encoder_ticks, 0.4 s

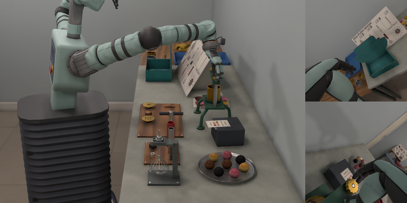R joints 119 62 -108 67 -138 125 -112, 599 -398 220, 0 1 -100, -4 -100 -1, 37, tips 10 15 104, 18 65 105, 4 64 105. L joints -29 99 98 112 160 -137 84, 294 399 390, 0 0 -100, -100 0 0, 81, tips 13 10 103, 18 -89 104, 3 -90 105. Torso joints 208. Base. Camera -130 -1968 827, 25 89 -39, 96 -28 -1
3401,2759,820,2807,480,3472,777,37,10,15,104,18,65,105,4,64,105,1722,3178,3167,3325,3869,494,2999,81,13,10,103,18,-89,104,3,-90,105,208,0,0,2048

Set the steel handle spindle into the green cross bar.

3440,2803,799,2881,474,3508,792,36,12,15,104,17,64,105,4,64,105,1722,3179,3169,3326,3871,493,3000,81,13,10,103,18,-89,104,3,-90,105,208,0,0,2048
